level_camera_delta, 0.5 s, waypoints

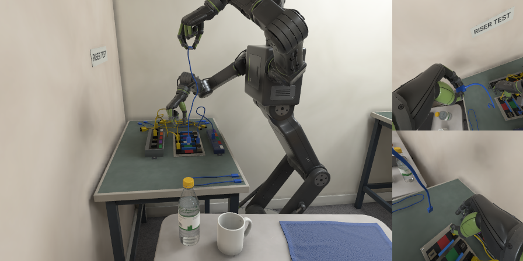R -78 391 1134, 21 94 -28, -81 1 -58, 16, tips 15 25 124, 16 68 125, 6 44 74, -10 40 66, -21 39 59. L -23 45 995, -13 97 19, 97 8 24, 12, tips 14 -32 125, 23 -58 126, 6 -60 125, -10 -43 56, -22 -42 51. Base. Camera 553, 0 35 94, 100 1 0

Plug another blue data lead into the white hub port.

R500500500t500500500i500500500m500500500r500500500l500500500 L500500500500500500488t502485496i498510496m499506498r500501500l500500500 B500500500
